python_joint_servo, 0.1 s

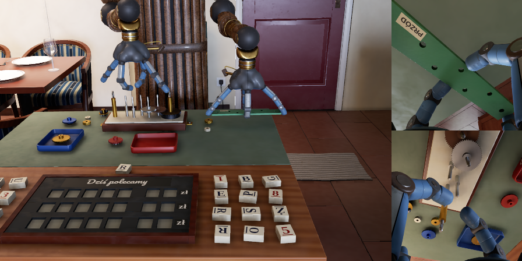R joints -12 -3 -5 107 -1 -104 48, 495 -115 906, 0 -1 -100, 86 -52 1, 21, tips 0 -20 163, 143 0 160, 0 21 163, -146 0 158. L joints -10 2 18 88 0 -90 -12, 544 296 804, 0 0 -100, -100 8 0, 35, tips 0 30 163, 139 0 164, 0 -25 163, -137 0 164. Torso joints 601. Base. Camera 2003 87 1337, -93 1 -37, 3 100 -3
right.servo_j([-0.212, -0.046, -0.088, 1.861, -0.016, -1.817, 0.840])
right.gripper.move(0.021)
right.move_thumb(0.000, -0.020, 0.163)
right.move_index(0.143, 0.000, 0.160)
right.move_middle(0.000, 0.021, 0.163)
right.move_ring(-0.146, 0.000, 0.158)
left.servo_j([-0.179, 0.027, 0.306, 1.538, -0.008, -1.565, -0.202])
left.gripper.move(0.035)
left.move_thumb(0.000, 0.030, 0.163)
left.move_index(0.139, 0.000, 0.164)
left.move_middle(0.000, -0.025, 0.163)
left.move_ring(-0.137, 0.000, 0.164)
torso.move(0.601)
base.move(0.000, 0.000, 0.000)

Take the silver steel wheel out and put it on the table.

right.servo_j([-0.246, -0.014, -0.127, 1.794, -0.003, -1.774, 0.883])
right.move_index(0.147, 0.000, 0.156)
right.move_ring(-0.145, 0.000, 0.158)
left.servo_j([-0.179, 0.026, 0.306, 1.540, -0.008, -1.567, -0.202])
left.gripper.move(0.020)
left.move_thumb(0.000, 0.015, 0.153)
left.move_index(0.131, 0.000, 0.170)
left.move_middle(0.001, 0.000, 0.144)
left.move_ring(-0.130, 0.000, 0.169)
